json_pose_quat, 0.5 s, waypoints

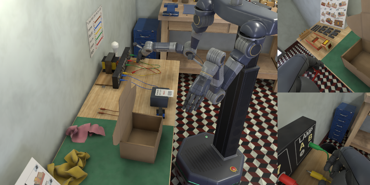R 358 -663 16, 38 -17 -91, -41 -91 0, 10, tips 18 29 106, 17 66 109, 6 44 74, -10 40 66, -21 39 59. L 448 302 306, 13 -17 -98, -78 -63 0, 96, tips 15 12 123, 21 -106 124, 4 -106 125, -13 -107 122, -28 -104 102. Base. Camera 1038 1193 1089, -29 -77 -57, -93 36 -1
{"right": {"position": [0.358, -0.663, 0.016], "rotation": [0.043, 0.955, -0.203, 0.210], "gripper": 0.010, "thumb": [0.018, 0.029, 0.106], "index": [0.017, 0.066, 0.109], "middle": [0.006, 0.044, 0.074], "ring": [-0.010, 0.040, 0.066], "little": [-0.021, 0.039, 0.059]}, "left": {"position": [0.448, 0.302, 0.306], "rotation": [0.048, 0.897, -0.428, 0.097], "gripper": 0.096, "thumb": [0.015, 0.012, 0.123], "index": [0.021, -0.106, 0.124], "middle": [0.004, -0.106, 0.125], "ring": [-0.013, -0.107, 0.122], "little": [-0.028, -0.104, 0.102]}, "base": [0.000, 0.000, 0.000]}

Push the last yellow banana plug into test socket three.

{"right": {"position": [0.364, -0.670, -0.001], "rotation": [0.051, 0.947, -0.237, 0.212], "index": [0.017, 0.065, 0.107], "middle": [0.006, 0.043, 0.074], "little": [-0.021, 0.039, 0.060]}, "left": {"position": [0.448, 0.302, 0.305], "rotation": [0.048, 0.897, -0.428, 0.098]}}
